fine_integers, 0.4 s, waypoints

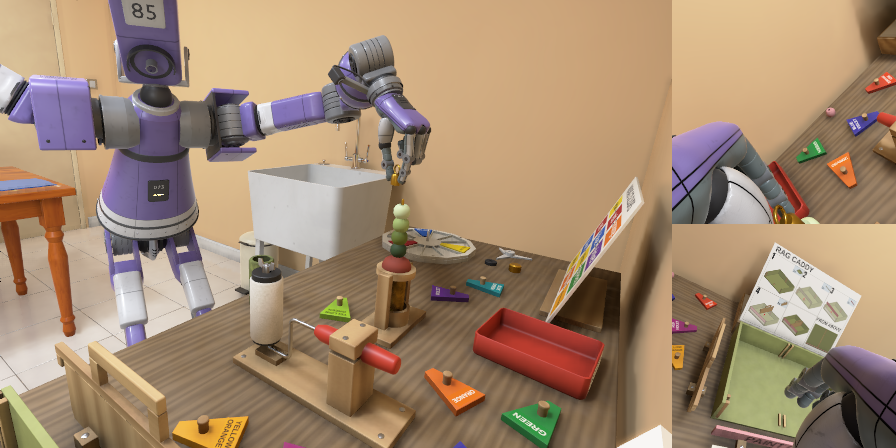R 486 -317 1144, 0 0 -100, 100 0 0, 96, tips 15 -12 123, 21 106 124, 4 106 125, -13 107 122. L 659 285 1048, 0 -1 -100, -100 -8 1, 5, tips 15 -32 124, 16 -59 126, 6 -44 67, -10 -41 59. Base. Camera 1154 -179 1144, -79 54 -27, 55 83 5
48554,-31691,114413,22214,22212,11,9600,1496,-1203,12307,2111,10564,12424,395,10632,12533,-1254,10667,12163,65945,28452,104773,23080,-21207,5,472,1504,-3192,12425,1562,-5890,12628,639,-4436,6683,-972,-4140,5921,0,0,0

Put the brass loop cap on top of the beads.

48565,-31681,114400,22217,22217,0,9600,1492,-1200,12307,2112,10562,12425,393,10631,12533,-1256,10666,12164,67220,31746,103981,23232,-21164,1,0,1591,-3953,12248,1673,-5217,12427,631,-4426,6659,-970,-4142,5913,-1,8,0
